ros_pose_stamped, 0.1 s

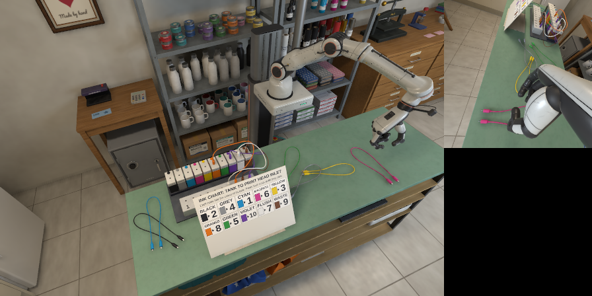R 739 204 1038, 28 19 -94, -29 -92 -27, 17, tips 24 39 155, 24 94 156, 8 61 105, -14 57 94, -31 56 84. Base. Camera 1260 -774 1960, -66 19 -73, 34 94 -7
pose: {position: {x: 0.7386, y: 0.2035, z: 1.0376}, orientation: {x: -0.971, y: 0.164, z: -0.126, w: 0.117}}
gripper: {position: 0.0171}
thumb: {thumb_x: 0.0244, thumb_y: 0.0392, thumb_z: 0.1548}
index: {index_x: 0.0242, index_y: 0.0936, index_z: 0.1565}
middle: {middle_x: 0.0084, middle_y: 0.0615, middle_z: 0.1052}
ring: {ring_x: -0.0139, ring_y: 0.0571, ring_z: 0.0937}
little: {little_x: -0.0306, little_y: 0.0558, little_z: 0.0843}
base: {forward: 0.0000, left: 0.0000, turn_left: 0.000}

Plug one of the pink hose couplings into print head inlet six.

pose: {position: {x: 0.7554, y: 0.2161, z: 1.0070}, orientation: {x: -0.984, y: 0.064, z: -0.157, w: 0.060}}
thumb: {thumb_x: 0.0245, thumb_y: 0.0393, thumb_z: 0.1548}
index: {index_x: 0.0241, index_y: 0.0933, index_z: 0.1565}
middle: {middle_x: 0.0083, middle_y: 0.0617, middle_z: 0.1055}
ring: {ring_x: -0.0139, ring_y: 0.0572, ring_z: 0.0934}
little: {little_x: -0.0304, little_y: 0.0558, little_z: 0.0843}
base: {forward: 0.0000, left: 0.0001, turn_left: 0.000}
